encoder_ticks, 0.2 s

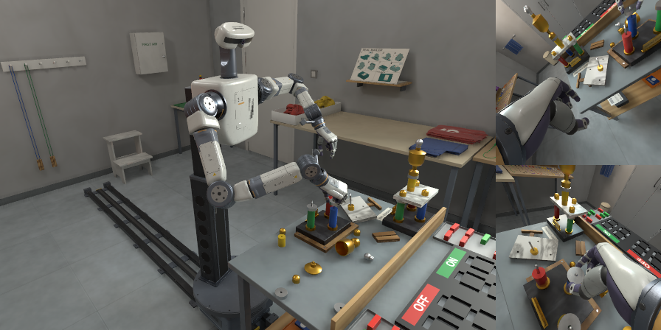R joints 29 23 -34 99 43 -68 27, 562 -51 160, -13 38 -92, 95 31 0, 22, tips 15 20 124, 15 69 125, 6 45 65, -10 42 57, -22 42 52. L joints 46 89 -71 136 42 -46 51, 400 300 202, 0 0 -100, -97 26 0, 25, tips 15 -19 124, 15 -75 125, 6 -43 74, -10 -40 66, -22 -40 59. Torso joints 808. Base. Camera 870 -1145 775, -50 78 -38, 85 53 -3
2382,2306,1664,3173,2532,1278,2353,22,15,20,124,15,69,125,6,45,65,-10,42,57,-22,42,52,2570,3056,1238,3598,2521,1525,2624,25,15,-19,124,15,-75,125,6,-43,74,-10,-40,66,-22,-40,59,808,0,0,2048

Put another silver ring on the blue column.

2366,2303,1659,3153,2525,1307,2339,7,16,27,123,16,62,124,6,45,65,-10,42,57,-22,42,52,2570,3056,1238,3598,2521,1526,2624,25,15,-20,124,15,-75,125,6,-43,75,-10,-40,66,-22,-40,59,808,0,0,2048
